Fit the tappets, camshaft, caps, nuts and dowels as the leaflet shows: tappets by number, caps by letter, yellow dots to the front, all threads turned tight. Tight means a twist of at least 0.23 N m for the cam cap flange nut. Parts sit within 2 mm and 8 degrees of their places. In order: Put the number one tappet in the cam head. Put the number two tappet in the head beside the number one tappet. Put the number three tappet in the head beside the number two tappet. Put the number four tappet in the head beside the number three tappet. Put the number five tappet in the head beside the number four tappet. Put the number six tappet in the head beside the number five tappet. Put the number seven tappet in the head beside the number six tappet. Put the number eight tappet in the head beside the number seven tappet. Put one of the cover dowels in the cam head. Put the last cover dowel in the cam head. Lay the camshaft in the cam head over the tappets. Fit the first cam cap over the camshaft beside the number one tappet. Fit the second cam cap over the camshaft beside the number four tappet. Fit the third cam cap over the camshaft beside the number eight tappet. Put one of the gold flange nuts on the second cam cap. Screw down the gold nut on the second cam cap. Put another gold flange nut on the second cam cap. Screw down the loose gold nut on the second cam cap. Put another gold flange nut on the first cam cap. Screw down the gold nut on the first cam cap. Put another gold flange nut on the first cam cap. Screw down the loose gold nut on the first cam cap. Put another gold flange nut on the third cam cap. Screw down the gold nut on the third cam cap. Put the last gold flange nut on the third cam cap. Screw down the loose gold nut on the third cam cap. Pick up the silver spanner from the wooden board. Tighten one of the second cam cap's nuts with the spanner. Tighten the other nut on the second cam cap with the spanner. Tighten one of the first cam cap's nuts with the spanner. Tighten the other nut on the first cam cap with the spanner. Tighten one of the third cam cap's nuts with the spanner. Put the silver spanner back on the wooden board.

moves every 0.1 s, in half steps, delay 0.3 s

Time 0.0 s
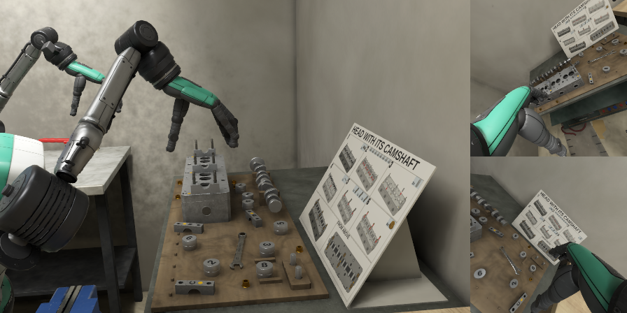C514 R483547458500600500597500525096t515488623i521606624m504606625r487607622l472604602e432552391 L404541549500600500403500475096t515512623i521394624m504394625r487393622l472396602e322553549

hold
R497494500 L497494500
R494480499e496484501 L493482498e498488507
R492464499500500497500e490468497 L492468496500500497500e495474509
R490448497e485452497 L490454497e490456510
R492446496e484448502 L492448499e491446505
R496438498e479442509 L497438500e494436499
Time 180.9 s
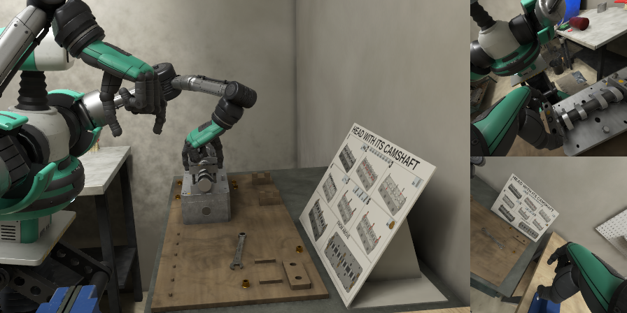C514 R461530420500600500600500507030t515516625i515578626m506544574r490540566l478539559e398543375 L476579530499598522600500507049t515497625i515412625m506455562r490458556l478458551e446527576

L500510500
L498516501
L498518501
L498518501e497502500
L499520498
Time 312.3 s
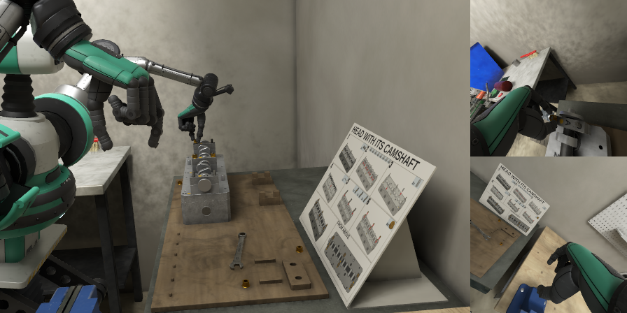C514 R463530397500600500600500507030t515516625i515578626m506544574r490540566l478539559e401544352 L462581625497600504567505426004t515467625i516440626m506457575r490460566l479461560e400510592

L500498500502600499500t501488497i502511496l501500497
L497496500502622499500t502488497i502511496m500500497r500500497e377500514
L498498501502628499500m500500497r500500497l501499498e372506505
L500498500502628499500i502512496m500500497l501500498
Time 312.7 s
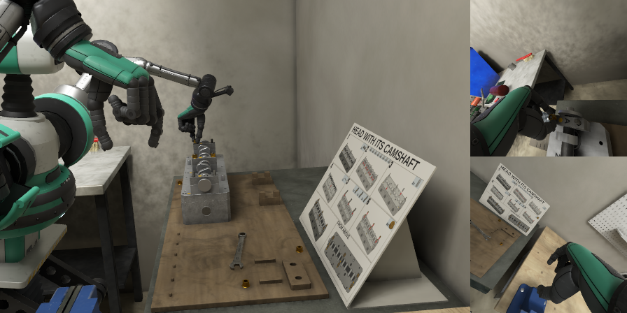C514 R464530397500600500600500507030t515516625i515578626m506544574r490540566l478539559e401544352 L462582625497600504547505412002t515466624i516442625m506457573r490460564l478461558e391509594

L500498500502622499500t499489496m500500497r500500497l500500498e392510488
L500498500500606500500m500500497r500500497l500500498
L500498500500592500500
L500498500499584498500m500500497r500499497l500499498
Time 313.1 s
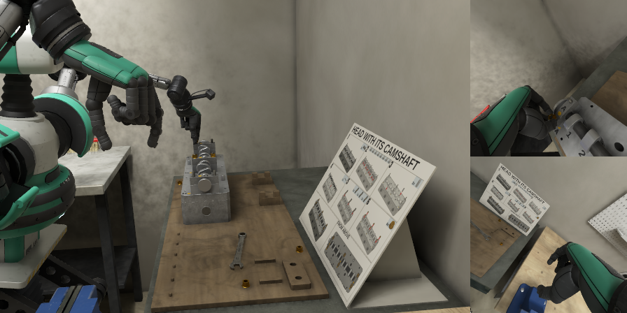C514 R463530397500600500600500507030t515516625i515578626m506544574r490540566l478539559e401544352 L462582625502600505461505408001t516465624i516442625m506456569r490460561l479460555e367511594

L500498503500582497500e458576525
L500498503500582497500m500500497l500499498e470606536
L500500500500586500500m500499498r499499499
L500500500500592500500
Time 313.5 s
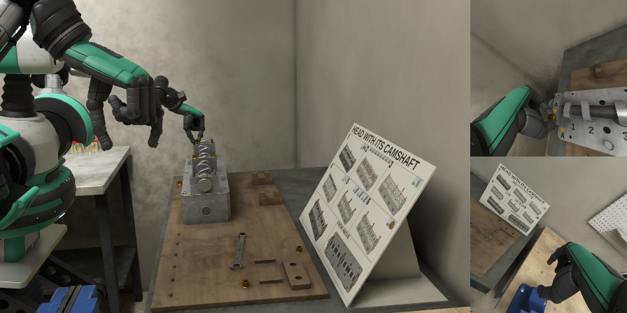C514 R463530397500600500600500507030t515516625i515578626m506544574r490540566l478539559e401544352 L462581625504600502413505450001t515465624i516442625m507456566r490459558l479460553e356519596

L502498499502598499500
L502498499502608499500r500498499l500499499
L502500499500618500500
L500500500500626500500
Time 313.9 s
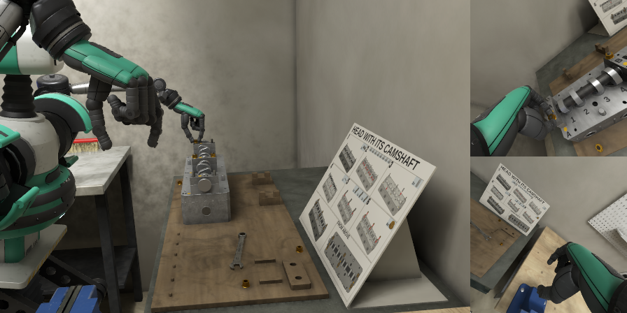C514 R463530397500600500600500507030t515516625i515578626m506544574r490540566l478539559e402544352 L462582625506600499401506509002t515466624i516443625m507455563r490458556l478459551e359537603

L500500500500628500500
L500500500501598502500
L499500498501548502500
L499498498
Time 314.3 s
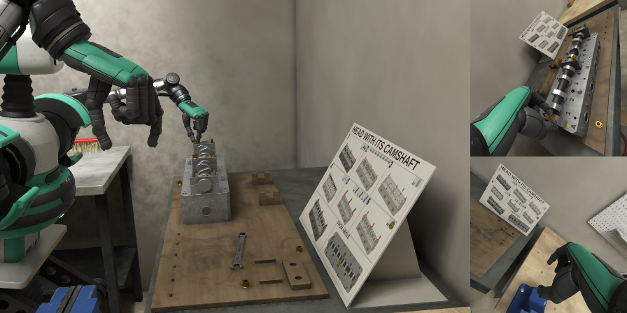C514 R463530397500600500600500507030t515516625i515578626m506544574r490540566l478539559e401544352 L463582625504600496439506579002t515466624i516443625m507455563r490457556l478458550e382549608

hold
Li501509496m500500499
L500498500500470503500t500494498i501504498
L500496500501422502500t500501500i501500500m500500501
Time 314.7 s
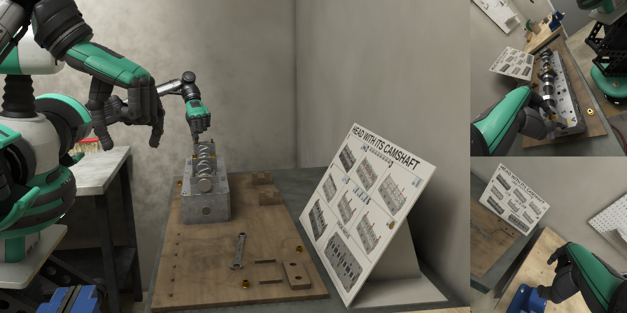C514 R463530397500600500600500507030t515516625i515578626m506544574r490540566l478539559e402544352 L463582625503600495467506594002t516467624i516444625m507455563r490457556l478458550e390551607

L497494500501386502500i500499500m500500501e360448492
L494494499500374500500t500501500i499498500
L497496500498378497500t501501500
L498500501499386498500i500499500
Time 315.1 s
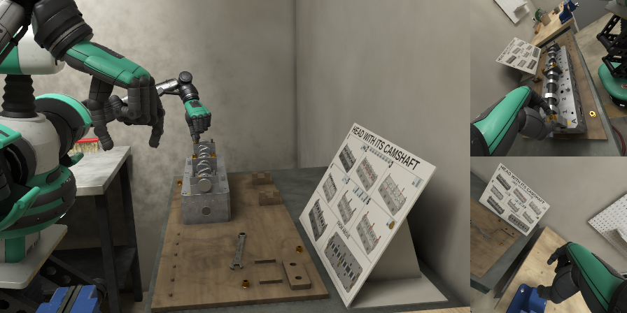C514 R464530397500600500600500507030t515516625i515578626m506544574r490540566l478539559e402544352 L463581625503600497438504578005t515468624i517442625m507455563r490457556l478458550e375546607

L500500503502394499500
L498498501502404499500t500499500
L500498500502410499500
L500498500502412499500
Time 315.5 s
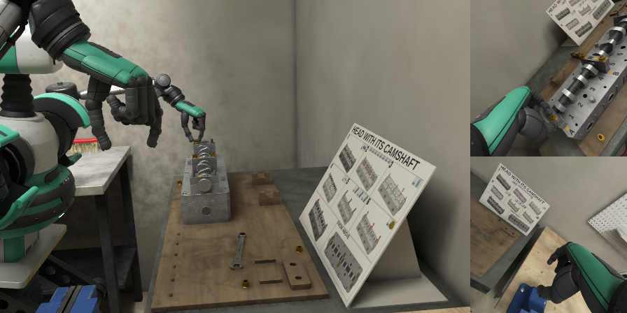C514 R463530397500600500600500507030t515516625i515578626m506544574r490540566l478539559e401544352 L462581625504600500400504498007t516469624i516440625m507455564r490457556l478458550e357534601

L502500499502410499500
L502500499502410499500e537474502
L502500499500402500500
L500498500500388500500
